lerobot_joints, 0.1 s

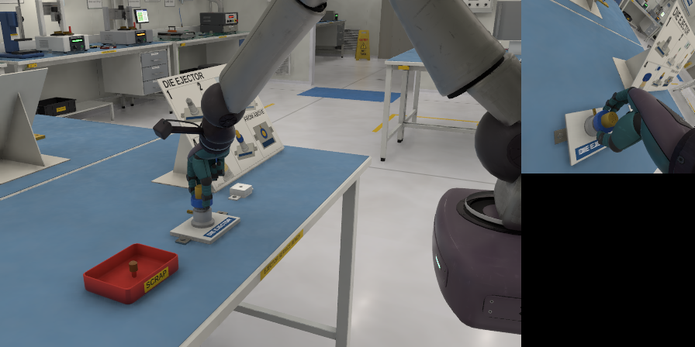R joints 4 40 -12 98 -50 21 87, 585 -186 67, -1 1 -100, 59 -81 -1, 37, tips 15 20 124, 24 72 125, 6 72 125, -10 43 56, -22 42 51. Torso joints 652. Base. Camera 232 711 444, 24 -92 -32, -97 -25 -1
{"j1.pos": 4.2, "j2.pos": 40.4, "j3.pos": -12.0, "j4.pos": 98.4, "j5.pos": -50.3, "j6.pos": 20.8, "j7.pos": 86.6, "grip.pos": 38, "thumb_x.pos": 15.3, "thumb_y.pos": 20.2, "thumb_z.pos": 123.9, "index_x.pos": 23.7, "index_y.pos": 72.5, "index_z.pos": 125.2, "middle_x.pos": 6.1, "middle_y.pos": 71.7, "middle_z.pos": 125.1, "ring_x.pos": -10.3, "ring_y.pos": 42.9, "ring_z.pos": 56.0, "little_x.pos": -21.9, "little_y.pos": 41.7, "little_z.pos": 50.6, "t1.pos": 652.2, "forward.pos": 0.0, "left.pos": 0.0, "turn_left.pos": 0.0}

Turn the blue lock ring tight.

{"j1.pos": -2.0, "j2.pos": 46.9, "j3.pos": -14.5, "j4.pos": 86.0, "j5.pos": -36.3, "j6.pos": 47.9, "j7.pos": 105.2, "grip.pos": 23, "thumb_x.pos": 18.9, "thumb_y.pos": 40.9, "thumb_z.pos": 118.9, "index_x.pos": 22.4, "index_y.pos": 61.5, "index_z.pos": 123.1, "middle_x.pos": 6.0, "middle_y.pos": 61.5, "middle_z.pos": 122.2, "ring_x.pos": -10.6, "ring_y.pos": 42.4, "ring_z.pos": 55.8, "little_x.pos": -21.5, "little_y.pos": 41.7, "little_z.pos": 50.4, "t1.pos": 651.7, "forward.pos": 0.2, "left.pos": 0.0, "turn_left.pos": 0.0}
